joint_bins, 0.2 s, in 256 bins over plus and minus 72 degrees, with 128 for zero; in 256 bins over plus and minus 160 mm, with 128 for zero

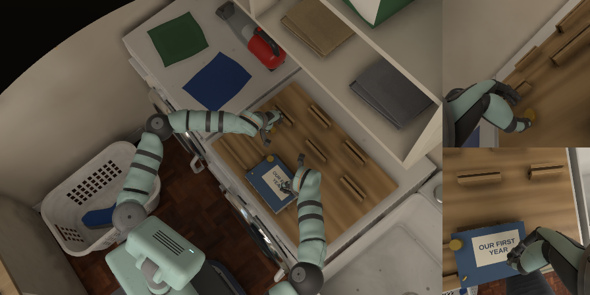R joints 117 31 -99 66 -74 85 -97, 554 64 945, -42 67 -62, 33 -52 -79, 0, tips 12 32 103, 17 40 105, 4 40 104. L joints 95 63 -80 84 84 -72 81, 679 270 907, 0 1 -100, -99 -17 -1, 36, tips 13 -15 105, 20 -63 105, 5 -63 105. Torso joints 170. Base. Camera 277 -300 2485, 12 37 -92, 79 -60 -13

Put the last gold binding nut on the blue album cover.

128 128 128 128 128 128 128 0 128 128 128 128 128 128 128 128 128 127 128 128 128 128 128 129 114 128 128 128 128 128 128 128 128 128 128 128 128 128
